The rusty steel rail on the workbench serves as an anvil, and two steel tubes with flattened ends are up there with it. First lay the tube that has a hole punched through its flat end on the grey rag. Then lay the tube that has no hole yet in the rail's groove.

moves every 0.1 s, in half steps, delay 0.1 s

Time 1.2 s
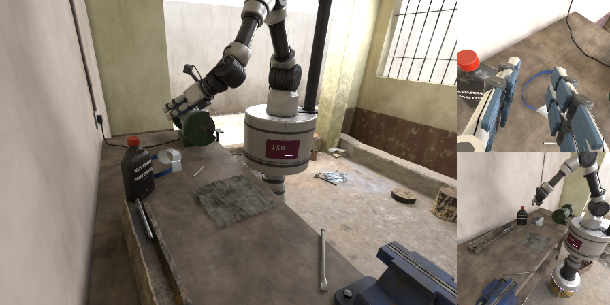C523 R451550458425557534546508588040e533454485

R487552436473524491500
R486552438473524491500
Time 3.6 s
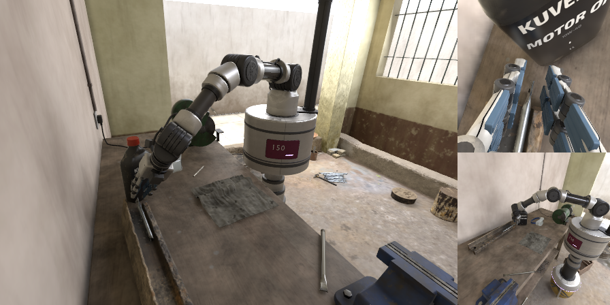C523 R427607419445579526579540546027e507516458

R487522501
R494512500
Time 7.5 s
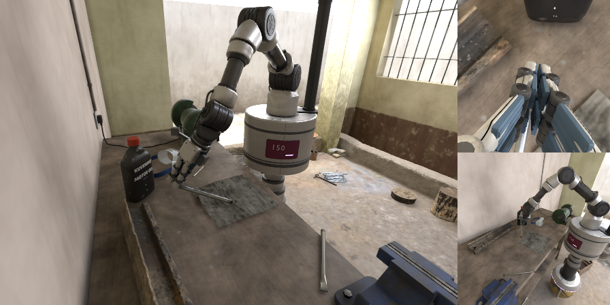C523 R458596421447585505539520590002e521480464

R543506505512464496500
R543508505514464497500
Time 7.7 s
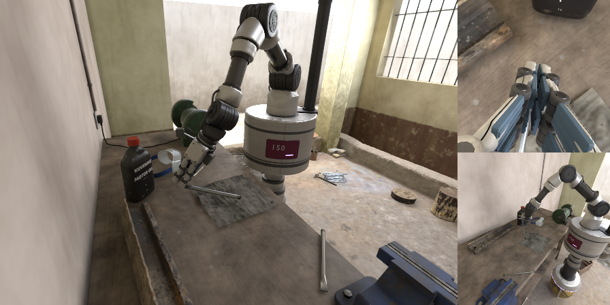C523 R464597422448585501525514596002e524477464

R545510507513464499500
R546512508513466499500
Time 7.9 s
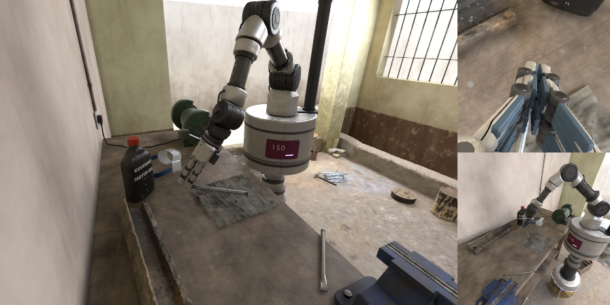C523 R468598422448586498512510599002e526475464

R555518507512468498500
R560522507512472498500
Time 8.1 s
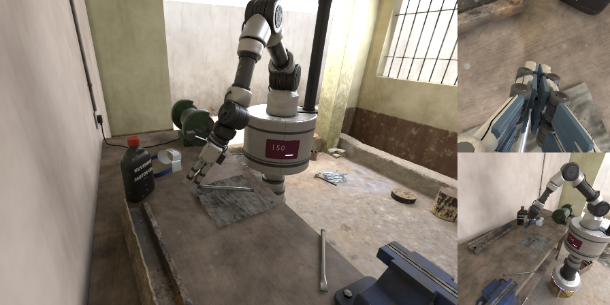C523 R473599423449586496500505600002e528474464

R560528507510480497500
R549528507505488498500
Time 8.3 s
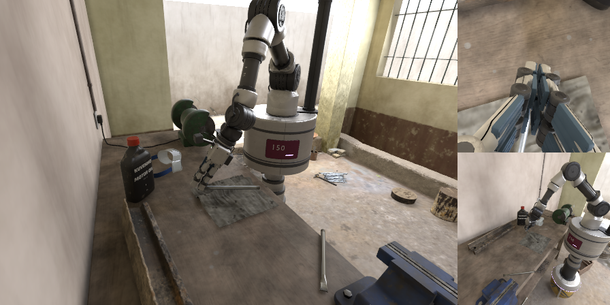C523 R479601424449586494491501600002e530474463

R528520505
hold
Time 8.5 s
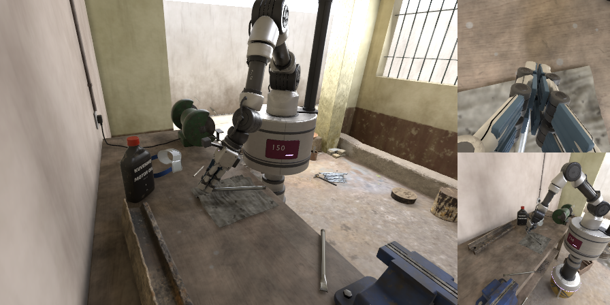C523 R483603424450586494488500599002e531475462

R500502500
hold
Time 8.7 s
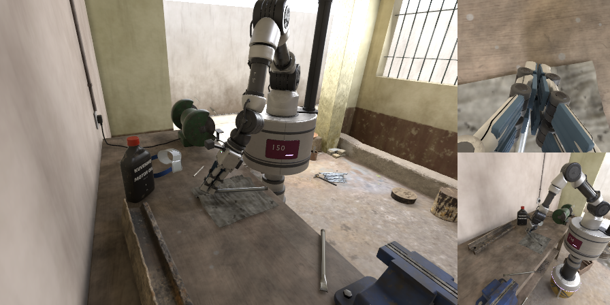C523 R484605424450587494488500599002e531475461

hold
R500522500
